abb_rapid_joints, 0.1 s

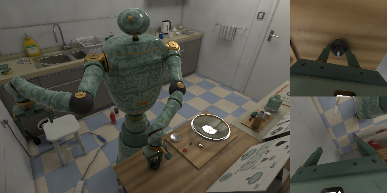R joints 89 18 88 120 52 119 2, 152 -579 219, 0 0 -100, 0 100 0, 110. L joints 70 -18 -86 41 94 -96 89, 482 -108 31, 0 1 -100, 0 -100 -1, 50. Torso joints 365. Base. Camera 916 -378 771, -74 37 -56, 46 89 -1
T_ROB_R: MoveAbsJ [89.4,17.6,87.5,120.1,52.5,119.4,2.1], vmax, fine, tool0;
T_ROB_R: g_MoveTo 110.0;
T_ROB_L: MoveAbsJ [70.3,-17.7,-85.7,40.7,93.5,-95.8,88.7], vmax, fine, tool0;
T_ROB_L: g_MoveTo 49.6;
Set_torso [365.1];
Set_base [0.0,0.0,0.0];

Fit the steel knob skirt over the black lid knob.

T_ROB_L: MoveAbsJ [71.0,-17.0,-85.2,42.6,94.4,-97.3,90.2], vmax, fine, tool0;
Set_base [0.0,0.1,0.0];
